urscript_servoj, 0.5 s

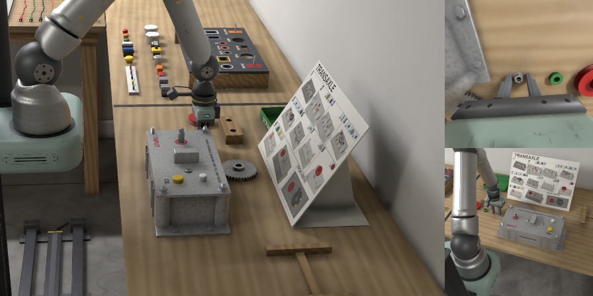R joints -16 37 -8 120 11 23 0, 469 74 17, 1 0 -100, 0 100 0, 31. Torso joints 576. Camera 173 -1766 957, 17 87 -46, 99 -16 6
servoj([-0.2860, 0.6511, -0.1324, 2.0947, 0.1952, 0.4003, -0.0015])
rq_move(183)
set_torso([0.576])

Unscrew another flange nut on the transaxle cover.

servoj([-0.4477, 0.5457, -0.3348, 2.0993, 0.3232, 0.5405, 0.4581])
